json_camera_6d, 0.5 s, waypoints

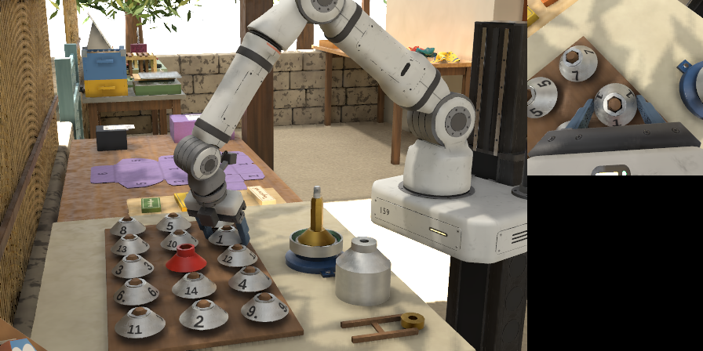R -77 126 1363, 21 72 67, 91 10 -40, 76. Camera 511, -1 -96 -27
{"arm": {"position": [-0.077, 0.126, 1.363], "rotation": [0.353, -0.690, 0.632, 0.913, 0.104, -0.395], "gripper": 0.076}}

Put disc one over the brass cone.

{"arm": {"position": [-0.069, 0.094, 1.351], "rotation": [0.349, -0.691, 0.634, 0.914, 0.103, -0.391], "gripper": 0.066}}
